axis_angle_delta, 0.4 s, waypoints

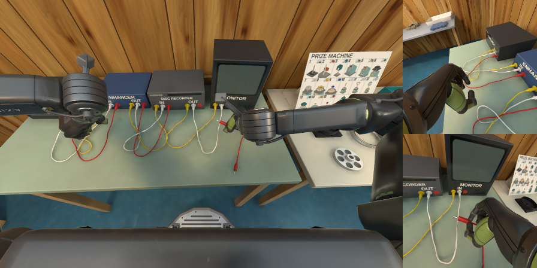R 428 -96 917, 20 36 -91, 86 -51 -1, 0, tips 17 36 106, 19 53 108, 7 45 65, -10 42 58, -22 41 52. L 383 340 980, 40 8 -91, 19 -98 0, 7, tips 18 -31 107, 18 -63 108, 6 -43 74, -10 -40 66, -22 -39 60. Base. Head 0 54. Camera 95 1 1326, 59 0 -81, 0 -100 0

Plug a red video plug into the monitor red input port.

right position: 2.8 -0.5 -0.7; rotation: 0.14 0.09 -0.99 17.3; gripper: 0.0; thumb: 0.0 0.4 -0.2; index: 0.1 -0.3 -0.2; middle: 0.0 0.0 0.0; ring: 0.0 0.0 0.0; little: 0.0 0.0 0.1
left position: 0.0 0.0 0.0; rotation: -0.64 -0.75 -0.17 0.1; gripper: 0.7; thumb: 0.0 -0.1 0.1; index: -0.1 0.0 0.0; middle: 0.0 0.0 0.0; ring: 0.0 0.0 0.0; little: 0.0 0.0 0.0
base: 0.0 0.0 0.0
head: -0.1 0.0
